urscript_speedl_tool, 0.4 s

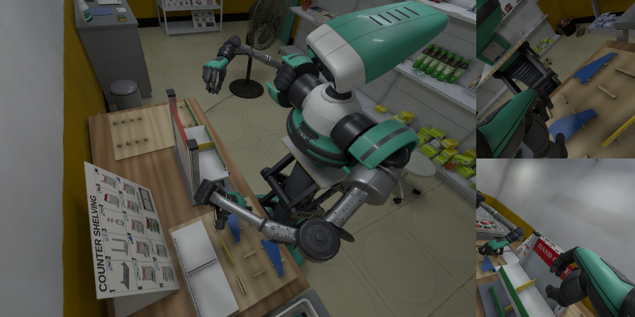R -52 492 789, -11 85 -51, -48 -50 -72, 24, tips 15 27 124, 24 66 125, 6 66 125, -10 41 66, -21 39 60. L 55 762 375, -1 100 0, -95 -1 -31, 34, tips 15 -13 110, 16 -80 110, 6 -44 74, -10 -40 66, -21 -39 59. Base. Camera 1582, 7 75 66, 100 -9 0

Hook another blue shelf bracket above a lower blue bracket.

speedl(in_tool([0.000, 0.000, 0.000, 0.00, 0.00, 0.00]), a=5) # right
rq_move(193) # right
set_thumb([0.000, 0.000, 0.000]) # right
set_index([0.000, 0.000, 0.000]) # right
set_middle([0.000, 0.000, 0.000]) # right
set_ring([0.000, 0.000, 0.000]) # right
set_little([0.000, 0.000, 0.000]) # right
speedl(in_tool([0.003, 0.000, 0.053, 0.00, 0.02, 0.04]), a=5) # left
rq_move(165) # left
set_thumb([0.000, 0.000, 0.000]) # left
set_index([0.000, 0.000, 0.000]) # left
set_middle([0.000, 0.000, 0.000]) # left
set_ring([0.000, 0.000, 0.000]) # left
set_little([0.000, 0.000, 0.000]) # left
set_base([0.000, 0.000, 0.000])
